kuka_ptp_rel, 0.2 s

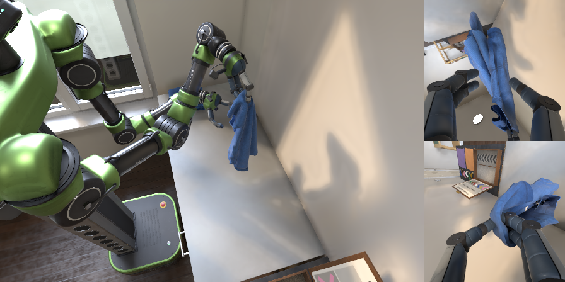R joints -43 57 79 -105 -110 -136, 589 -5 1372, 24 -67 -71, -21 67 -71, 0, tips 0 -5 141, 12 6 144, -12 7 145. L joints 15 -1 107 90 -48 166, 576 127 1113, 34 -93 -14, 86 24 45, 52, tips 0 34 145, 12 -35 146, -12 -34 146. Torso joints 688. Base. Camera 342 -490 1925, 15 54 -83, 97 -25 1

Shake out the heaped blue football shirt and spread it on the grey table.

R: PTP_REL {A1 -0.01, A2 0.03, A3 -0.10, A4 0.01, A5 -0.02, A6 0.06}
L: PTP_REL {A1 -2.49, A2 -0.95, A3 0.81, A4 -1.78, A5 3.72, A6 1.22}
L: GRIP(44.4)
L: SET_thumb({thumb_x 0.0, thumb_y -3.0, thumb_z -0.2})
L: SET_index({index_x 0.0, index_y 3.2, index_z 0.0})
L: SET_middle({middle_x 0.0, middle_y 2.9, middle_z -0.4})
